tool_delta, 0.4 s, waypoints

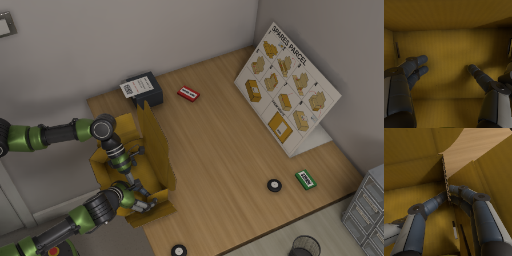R -136 1326 761, 70 68 23, 31 0 -95, 0, tips 0 -5 143, 12 8 144, -12 9 147. L -202 1340 865, 26 96 12, 30 4 -95, 76, tips 0 48 145, 12 -46 146, -12 -46 147. Base. Camera 2121, 0 78 63, 100 0 0

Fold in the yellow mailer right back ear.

R489500503500498500500t500523486i500483492m500472483 L496500514500500500503t500503501i500500500m500500502 B500500500
